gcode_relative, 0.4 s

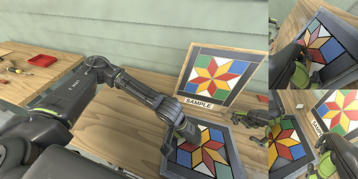R 362 -305 93, -7 10 -99, 77 64 1, 28, tips 16 17 107, 17 77 107, 6 44 74, -10 40 66, -21 39 59. L 294 -122 16, 15 0 -99, 3 100 1, 19, tips 18 -23 107, 17 -69 108, 7 -45 62, -10 -42 56, -22 -41 51. Base. Camera 96 24 476, 64 23 -73, 33 -94 0

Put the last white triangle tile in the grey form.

T2 G91 G1 X-0.6 Y-0.3 Z23.9 A0.0 B0.0 C0.0 S28.8
T2 M100 (thumb) -2.1 4.5 -0.1
T2 M100 (index) -1.0 -5.7 0.1
T2 M100 (middle) 0.0 -0.6 6.3
T2 M100 (ring) 0.1 0.8 6.2
T2 M100 (little) 0.7 2.1 4.9
